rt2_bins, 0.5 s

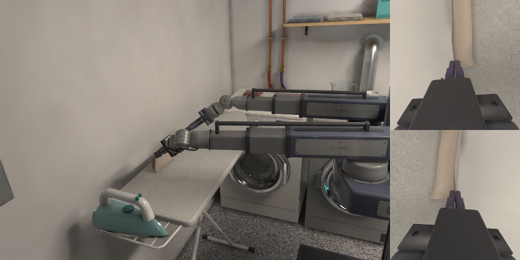R 825 -32 990, 75 39 -53, 58 -1 81, 2. L 831 213 990, 73 -42 -53, -58 1 -81, 2. Camera 137 1220 1596, 42 -82 -39, -90 -43 -8

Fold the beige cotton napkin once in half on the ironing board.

0 78 129 92 129 188 128 255 78 129 92 130 189 129 238
